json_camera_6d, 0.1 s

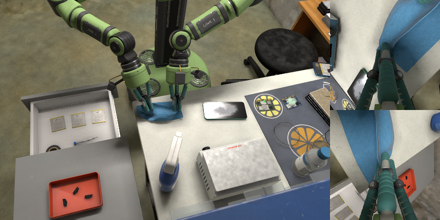R -57 -9 885, 33 86 38, 46 21 -86, 6. L 41 -8 897, -3 95 30, -89 -16 42, 6. Camera 1051, 5 -51 -86
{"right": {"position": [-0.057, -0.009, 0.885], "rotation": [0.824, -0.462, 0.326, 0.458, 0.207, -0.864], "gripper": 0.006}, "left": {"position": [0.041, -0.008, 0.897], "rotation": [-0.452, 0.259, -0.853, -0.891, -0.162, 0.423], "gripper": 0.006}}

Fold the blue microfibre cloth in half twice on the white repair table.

{"right": {"position": [-0.062, -0.009, 0.897], "rotation": [0.825, -0.461, 0.328, 0.459, 0.209, -0.863], "gripper": 0.001}, "left": {"position": [0.041, -0.007, 0.904], "rotation": [-0.426, 0.269, -0.864, -0.905, -0.122, 0.408], "gripper": 0.000}}
